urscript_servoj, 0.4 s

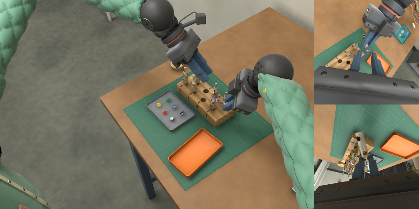R joints 97 31 -94 98 -60 71 -80, 744 46 107, -24 44 -86, -65 -74 -19, 13. L joints 108 56 -99 122 96 -48 -156, 710 111 194, 34 -58 -74, -73 -66 18, 26. Torso joints 501. Camera 364 -438 869, 21 60 -77, 89 -45 -11
servoj([1.6882, 0.5419, -1.6395, 1.7056, -1.0438, 1.2352, -1.3906]) # right
rq_move(224) # right
servoj([1.8876, 0.9754, -1.7200, 2.1349, 1.6750, -0.8427, -2.7215]) # left
rq_move(196) # left
set_torso([0.501])

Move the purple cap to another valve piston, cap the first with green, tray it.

servoj([1.6420, 0.5591, -1.5765, 1.6667, -0.8085, 1.1903, -1.1767]) # right
rq_move(255) # right
servoj([1.8801, 0.9629, -1.7237, 2.1292, 1.6595, -0.8320, -2.7101]) # left
set_torso([0.499])
